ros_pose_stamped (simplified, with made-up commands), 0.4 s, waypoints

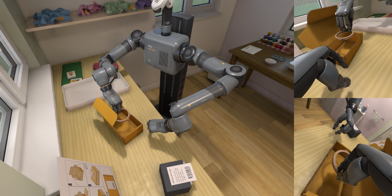R 560 29 120, 0 0 -100, 19 98 0, 4, tips 17 33 124, 24 53 125, 6 53 124, -13 57 121. L 504 259 80, -28 -33 -90, -64 76 -7, 15, tips 17 -24 124, 25 -69 125, 6 -44 75, -13 -40 67. Base. Camera 914 561 783, -55 -47 -69, -64 77 -2
right_pose: {position: {x: 0.5601, y: 0.0286, z: 0.1198}, orientation: {x: -0.096, y: -0.995, z: 0.001, w: 0.000}}
right_gripper: {position: 0.0035}
right_thumb: {thumb_x: 0.0165, thumb_y: 0.0326, thumb_z: 0.1243}
right_index: {index_x: 0.0240, index_y: 0.0527, index_z: 0.1255}
right_middle: {middle_x: 0.0056, middle_y: 0.0525, middle_z: 0.1238}
right_ring: {ring_x: -0.0135, ring_y: 0.0571, ring_z: 0.1205}
left_pose: {position: {x: 0.5040, y: 0.2589, z: 0.0798}, orientation: {x: 0.328, y: -0.919, z: 0.109, w: 0.191}}
left_gripper: {position: 0.0151}
left_thumb: {thumb_x: 0.0168, thumb_y: -0.0244, thumb_z: 0.1239}
left_index: {index_x: 0.0255, index_y: -0.0686, index_z: 0.1249}
left_middle: {middle_x: 0.0056, middle_y: -0.0436, middle_z: 0.0753}
left_ring: {ring_x: -0.0131, ring_y: -0.0404, ring_z: 0.0666}
base: {forward: 0.0000, left: 0.0000, turn_left: 0.000}

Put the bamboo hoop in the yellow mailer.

right_pose: {position: {x: 0.5662, y: 0.0300, z: 0.1050}, orientation: {x: -0.094, y: -0.996, z: 0.000, w: -0.006}}
right_gripper: {position: 0.0000}
right_thumb: {thumb_x: 0.0207, thumb_y: 0.0556, thumb_z: 0.1163}
right_index: {index_x: 0.0229, index_y: 0.0425, index_z: 0.1214}
right_middle: {middle_x: 0.0056, middle_y: 0.0513, middle_z: 0.1230}
right_ring: {ring_x: -0.0135, ring_y: 0.0551, ring_z: 0.1195}
left_pose: {position: {x: 0.5040, y: 0.2588, z: 0.0798}, orientation: {x: 0.328, y: -0.919, z: 0.109, w: 0.191}}
left_gripper: {position: 0.0152}
left_thumb: {thumb_x: 0.0161, thumb_y: -0.0242, thumb_z: 0.1238}
left_index: {index_x: 0.0254, index_y: -0.0686, index_z: 0.1249}
left_middle: {middle_x: 0.0056, middle_y: -0.0435, middle_z: 0.0753}
left_ring: {ring_x: -0.0133, ring_y: -0.0404, ring_z: 0.0667}
